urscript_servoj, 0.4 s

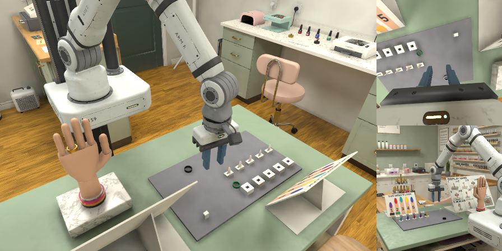R joints -16 39 99 0 42 25, 596 152 982, 0 0 -100, -16 -99 0, 34. Torso joints 601. Base. Camera 975 -215 1478, -66 48 -58, 59 81 0
servoj([-0.2772, 0.6865, 1.7277, -0.0047, 0.7291, 0.4426])
rq_move(175)
set_torso([0.601])
set_base([0.000, 0.000, 0.0000])

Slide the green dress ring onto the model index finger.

servoj([-0.3594, 0.8792, 1.5534, -0.0030, 0.7062, 0.2499])
set_base([0.000, 0.000, 0.0001])
